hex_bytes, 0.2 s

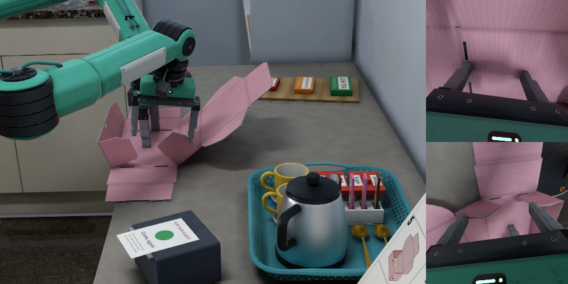R -125 569 1348, -16 98 10, -98 -15 -11, 110. L -169 645 1510, 1 100 0, -14 0 -99, 87. Base. Camera 1460, -1 41 91, 100 3 0

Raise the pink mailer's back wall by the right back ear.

7C49398167D37FC89800280080080080080080032C800800800
